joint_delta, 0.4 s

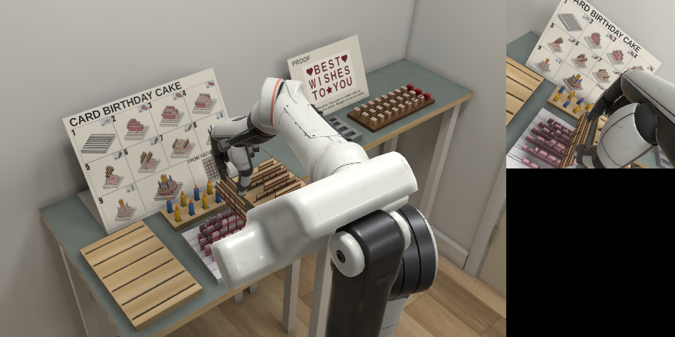R joints 22 -12 115 5 52 -43, 539 -121 203, 0 1 -100, 100 -3 0, 27, tips 21 34 177, 21 100 178, 9 64 89, -14 61 79, -31 59 72. Torso joints 349. Base. Camera -234 387 973, 63 -46 -62, -59 -81 0

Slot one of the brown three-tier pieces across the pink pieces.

R500502513510482499485t501509499i501492499m500500500r500500500l501500501 B500500500
